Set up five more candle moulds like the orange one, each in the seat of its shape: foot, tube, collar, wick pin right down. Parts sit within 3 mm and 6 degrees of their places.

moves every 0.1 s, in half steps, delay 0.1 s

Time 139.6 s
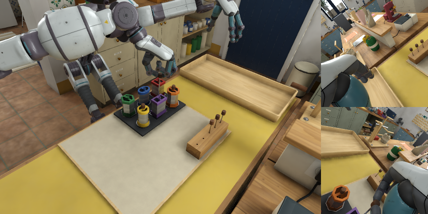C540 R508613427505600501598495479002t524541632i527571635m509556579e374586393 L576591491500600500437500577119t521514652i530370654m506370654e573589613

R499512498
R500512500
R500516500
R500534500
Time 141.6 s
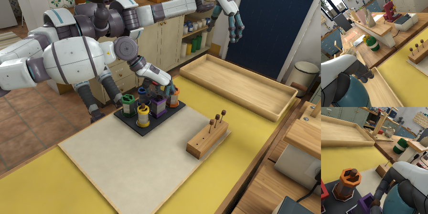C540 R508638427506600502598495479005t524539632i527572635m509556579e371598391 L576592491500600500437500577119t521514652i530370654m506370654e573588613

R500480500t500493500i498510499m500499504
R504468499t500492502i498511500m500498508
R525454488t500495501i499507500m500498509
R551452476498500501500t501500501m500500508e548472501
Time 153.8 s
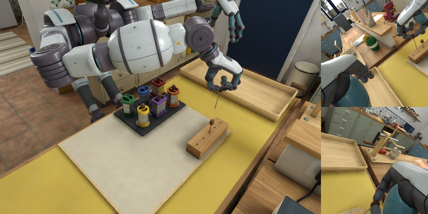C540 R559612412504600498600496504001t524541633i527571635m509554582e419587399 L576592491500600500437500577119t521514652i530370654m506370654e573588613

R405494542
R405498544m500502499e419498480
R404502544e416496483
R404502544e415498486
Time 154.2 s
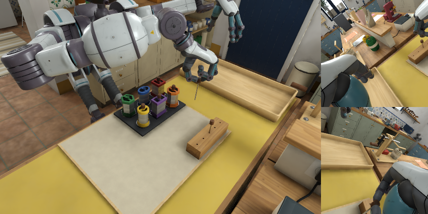C540 R537611422505600498600495504002t524541633i527571635m509556579e401587394 L576592491500600500437500577119t521514652i530370654m506370654e573589613

R404502544503498503500e423502489
R404500544e424500493
R404502544e419500495
R404502544
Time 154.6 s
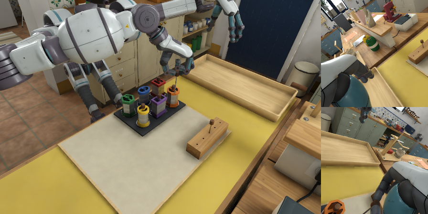C540 R519611430504600499600496505002t524541633i527571635m509556579e384587393 L576592491500600500437500577119t521514652i530370654m506370654e573589613

R404502544
R405500542
R416502537e431500505
R431504531e440498506
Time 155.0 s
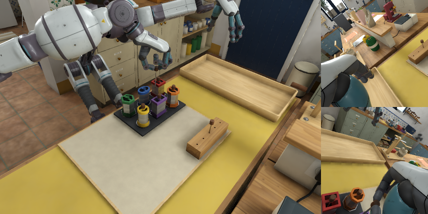C540 R498611439504600499600496505002t524541633i527571635m509556579e368588393 L576591491500600500437500577119t521514652i530370654m506370654e573589613

R457510521
R478516511
hold
R500504500
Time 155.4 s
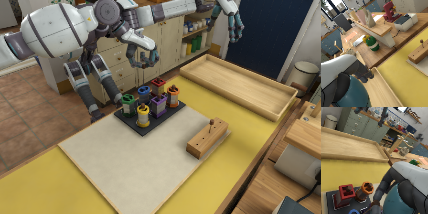C540 R491613443504600499600496505002t524541633i527571635m509556579e363589394 L576592491500600500437500577119t521514652i530370654m506370654e573589613

hold
hold
R500506500499500498500
R501512502498500494500
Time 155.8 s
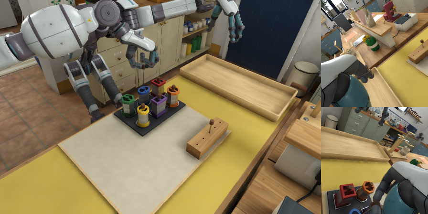C540 R492613443504600499600496505002t524541633i527571635m509556579e363589394 L576591491500600500437500577119t521514652i530370654m506370654e573588613

R500516500
R500518500
R500534500
R502556499
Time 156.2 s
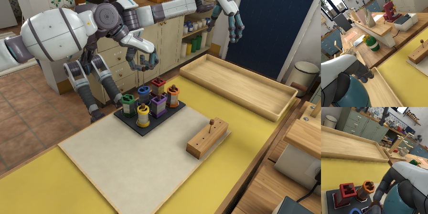C540 R492617443506600498600494505002t524541633i527571635m509556579e361592393 L576591491500600500437500577119t521514652i530370654m506370654e573588613

R502580499e488534496
R500592500e486536497
R500578500e490534497
R498554501e493526498
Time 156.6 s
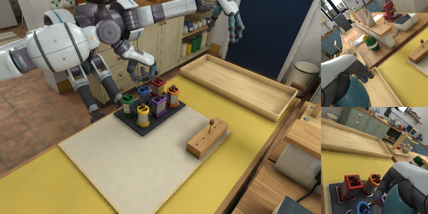C540 R492633443506600499600494505002t524541633i527571635m509556579e359599393 L576591491500600500437500577119t521514652i530370654m506370654e573588613

R500528500e497514499
R500508500e496502500
hold
hold
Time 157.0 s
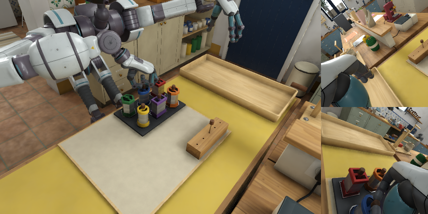C540 R492637443506600498600494505002t524541633i527571635m509556579e359600393 L576591491500600500437500577119t521514652i530370654m506370654e573588613

R500504500t502507498i501493497
R500502500t501502499i501497499
Rt500499500i500501500
R500500500
R500498500t500499500
R500492500t500499500i500501500
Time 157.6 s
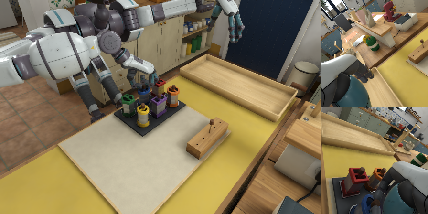C540 R492637443506600498600494505005t523539633i527573635m509556579e359600393 L576592491500600500437500577119t521514652i530370654m506370654e573588613

R500482500t500497500i499503500
R506468498t500493501i498509500m500499504
R527454481t501492502i499511500m500498508
R553450460t501496500i499508500m500498509
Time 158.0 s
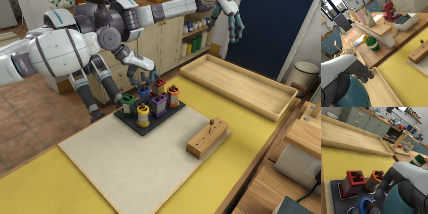C540 R495630440506600498600494505016t524532634i526582635m509554585e361598392 L575591491500600500437500577119t521514652i530370654m506370654e573588613

R574468443i500503500m500500508e558482494
R586490434m500500506e564492494
R591500430e569500495
R591500430e574502497
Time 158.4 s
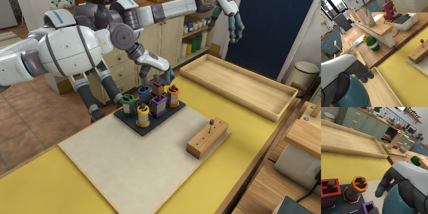C540 R511627428505600499600495505016t524532633i526584635m509554592e375596391 L576591491500600500437500577119t521514652i530370654m506370654e573588613

R590500433500502500500m500500501e575502499
R590500433e578502502
R591500432e577500504
R591502430497500499500e582506507
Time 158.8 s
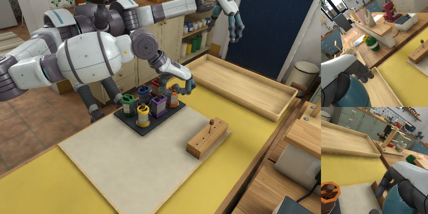C540 R529627414504600500600496505016t524532633i526584635m509554593e391596391 L576591491500600500437500577119t521514652i530370654m506370654e573588613

R591502430e583502510
R591502430e587504513
R590504433497500499500e586500518
R584514435
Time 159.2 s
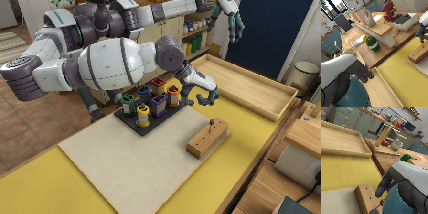C540 R550628398503600499600497505016t524532633i526584635m509554593e409597394 L576591491500600501437500577119t521514652i530370654m506370654e573589613

R565526451
R538542470
R516530485497502499500
R502510495
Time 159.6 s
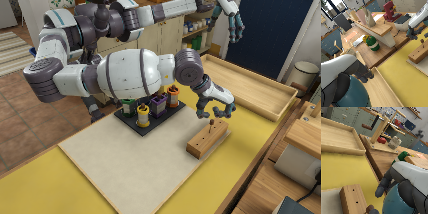C540 R558634393504600499600497505016t524532633i526584635m509554593e418600397 L576592491500600501437499577119t521514652i530370654m506370654e573588613

hold
R499500503500500500500
hold
R502504499t500501500i500498500
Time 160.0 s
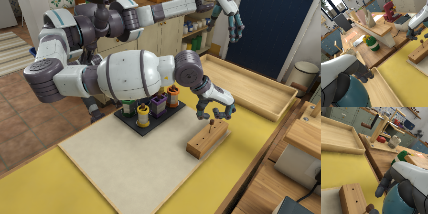C540 R557634393504600499600496505016t524532633i526584635m509554593e418600397 L576592491500600500437500577119t521514652i530370654m506370654e573588613

R500514500t500505500i500495500
R499526503
R499530503i501495500
R500522500i501495500
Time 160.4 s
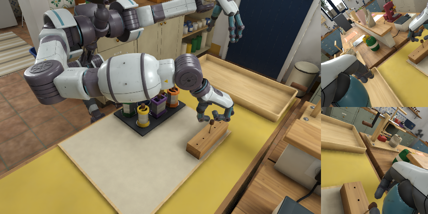C540 R557638393504600499600496505008t524537633i526578635m509554593e418603396 L576592491500600500437500577119t521514652i530370654m506370654e573588613

R500512500t500501500i501495500
Rt499502500i500495500e496496500
Rt500503500i500495500
Rt500504500i500495500
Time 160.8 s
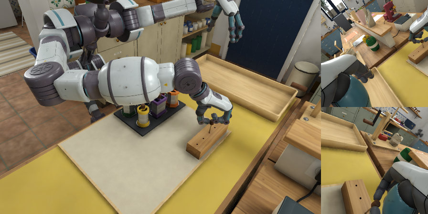C540 R557639393504600499600496505004t524539633i527572636m509554593e417603396 L576591491500600500437500577119t521514652i530370654m506370654e573588613

Rt500499500i500499500
R500498500t501503498i501497498m500500499
R500486500t501507497i501494496m500500496
R500470500t501510496i502491495
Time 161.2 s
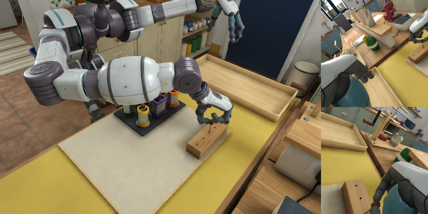C540 R557639393504600499600496504002t524540633i527571635m509554591e417602396 L576592491500600500437500577119t521514652i530370654m506370654e573588613

R500448500m500500496
R498428501t501510496i502490495m500500496
R487412505m500500496e495456504
R473410513m500500496e481452501
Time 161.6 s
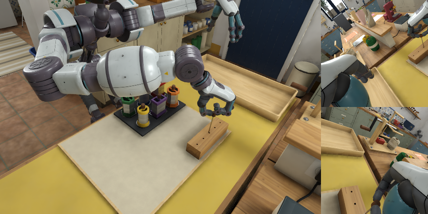C540 R556622394504600499600496504001t524541632i527571635m509554585e418596397 L576592491500600500437500577119t521514652i530370654m506370654e573588613

R447422523m500500496e458462493
R426442529e430470487
R410466533m500500496
R405480537
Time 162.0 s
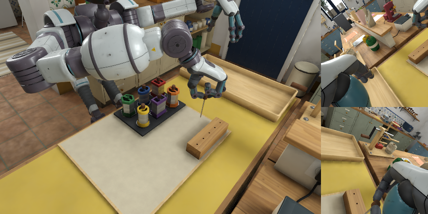C540 R543612399504600498600496504001t524541632i527571635m509554581e405590395 L576591491500600500437500577119t521514652i530370654m506370654e573588613

R401496539
R401500539m500502499e407504487
R401502539e409502493
R402500541e411504496
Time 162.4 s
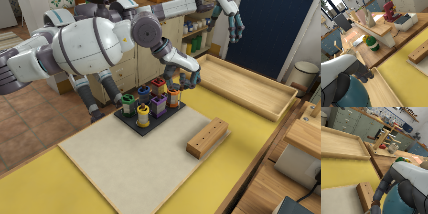C540 R520611408504600498600496504002t524541632i527571635m509556579e386591392 L576592491500600500437500577119t521514652i530370654m506370654e573588613

R402502541e409508499
R401502539e411508503
R401500539e410504507
R402502541503498503500e414506510
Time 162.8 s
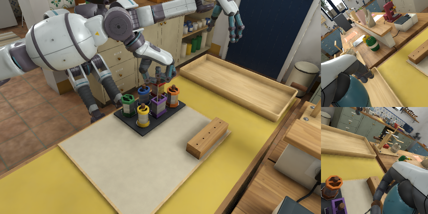C540 R499611416504600498600496504002t524541632i527571635m509556579e367592393 L576592491500600500437500577119t521514652i530370654m506370654e573588613

R402502541e413510513
R403502538e414510516
R414502534e423510517
R430504530e431508516
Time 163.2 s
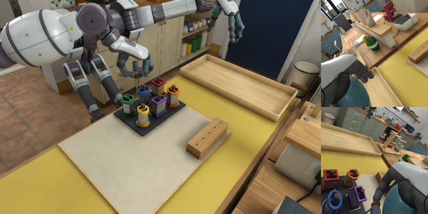C540 R482611423504600499600496505002t524541632i527571635m509556579e349594396 L576591491500600500437500577119t521514652i530370654m506370654e573589613

R455510518
R478514509
hold
hold
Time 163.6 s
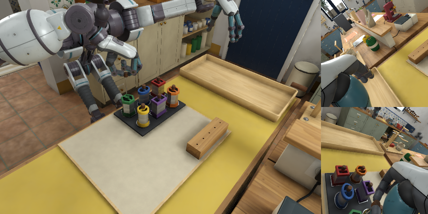C540 R476613426504600499600496505002t524541632i527571635m509556579e342595398 L576592491500600500437500577119t521514652i530370654m506370654e573588613

hold
hold
R501502502504500499500
R501506502507500495500
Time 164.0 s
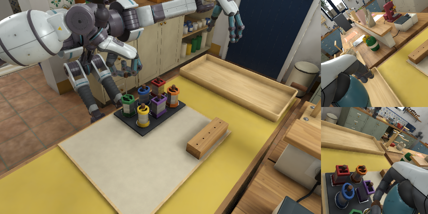C540 R476613426504600501600496505002t524541632i527571635m509556579e342595398 L576591491500600500437500577119t521514652i530370654m506370654e573588613

R500510500
R500512500
R500512500
R500516500
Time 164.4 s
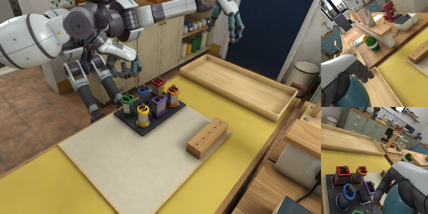C540 R476615426505600502600495505002t524541632i527571635m509556579e341597398 L576592491500600500437500577119t521514652i530370654m506370654e573588613

R500534500
R500556500
R502580499e484528502
R500592500e484530504
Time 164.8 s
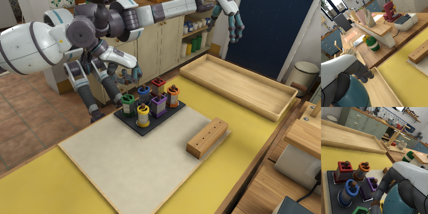C540 R476629426505600502600495505002t524541632i527571635m509556579e339601398 L576592491500600500437500577119t521514652i530370654m506370654e573588613

R500578500e484522504
R500552500e488518503
R500526500e492510501
hold
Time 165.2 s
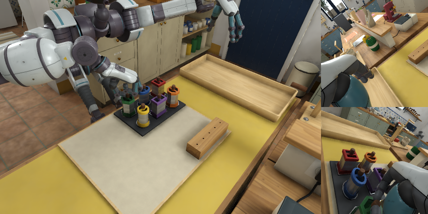C540 R476638426506600502600494505002t524541632i527571635m509556579e337605399 L576591491500600500437500577119t521514652i530370654m506370654e573588613

hold
hold
Rt501505499i501495498
R500502500t500500501i500499500
R500500500t500499500i500501500
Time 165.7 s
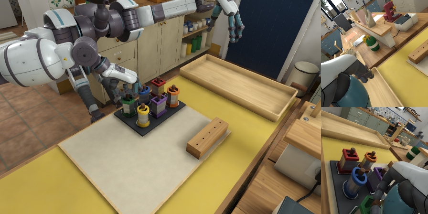C540 R476638426506600502600494505003t524540632i528571635m509556579e337605399 L576591491500600500437500577119t521514652i530370654m506370654e573588613

Rt500499500
R502498499t500499500i500501500
R500494500t500499500i500501500
R500480500t500495500i499506500m500500501
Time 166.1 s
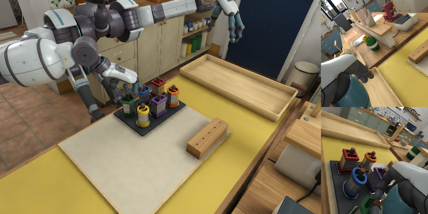C540 R476637426505600502600494505006t524538633i527573635m509556579e337605398 L576592491500600500437500577119t521514652i530370654m506370654e573588613

R500464500t500490500i498511500m500499506
R500434500t500489500i498513500m500500507
R500408500t501491501i499510500m500500507
R501394502497500503500t500497501i499506500m500500507e528452495 Le500500500
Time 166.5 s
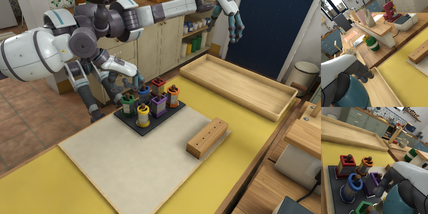C540 R476625426506600502600494505023t524527633i525586635m509556586e339601398 L576591491500600500437500577119t521514652i530370654m506370654e573588613

R503394501497500508500t500501500m500499506e536442494
R503410501497500510500e540454493
R503434501497500508500t500501500m500499502e533464496
R500466500e518484497
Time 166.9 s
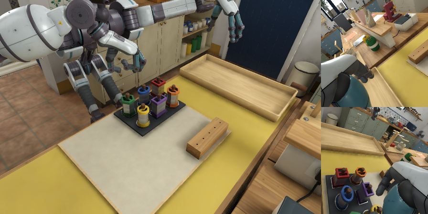C540 R476605426500600499600500505023t524528633i525589635m509554592e346591397 L576592491500600500437500577119t521514652i530370654m506370654e573589613

Re506492500
hold
R500502500
hold
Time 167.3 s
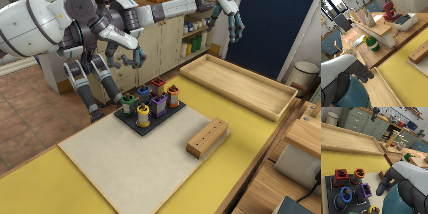C540 R476605426500600499600500505023t524528633i525589635m509554592e347590397 L576591491500600500437500577119t521514652i530370654m506370654e573588613

hold
R502500499
R502500499
hold
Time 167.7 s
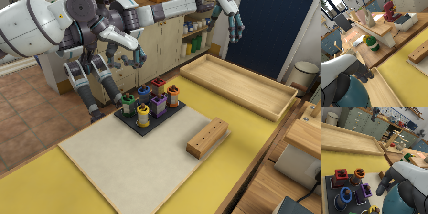C540 R477605426500600499600500505023t524528633i525589635m509554592e347590397 L576592491500600500437500577119t521514652i530370654m506370654e573588613

hold
hold
hold
hold
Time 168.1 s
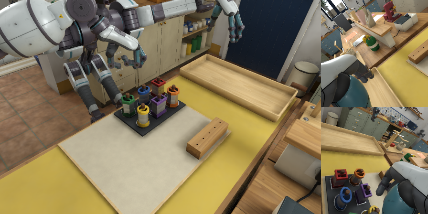C540 R477605426500600499600500505023t524528633i525589635m509554592e347590397 L576592491500600500437500577119t521514652i530370654m506370654e573588613

hold
hold
hold
hold
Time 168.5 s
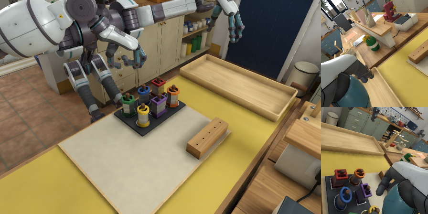C540 R477605426500600499600500505023t524528633i525589635m509554592e347590397 L576592491500600500437500577119t521514652i530370654m506370654e573588613

done
